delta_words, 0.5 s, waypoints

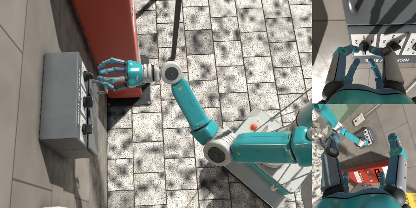R 485 746 595, -83 29 -48, -55 -21 81, 126, tips 0 -73 123, 72 0 123, 0 72 123, -72 0 123. L -170 993 432, -100 0 -5, 3 69 -72, 33, tips 0 23 123, 23 0 123, 0 -23 123, -23 0 123. Camera 2263, 0 95 32, 100 0 0

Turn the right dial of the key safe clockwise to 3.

R right 0 tipaway 0 L left 11 near 1 tipaway 0 close 2t500497500i498500500m500502500r502500500
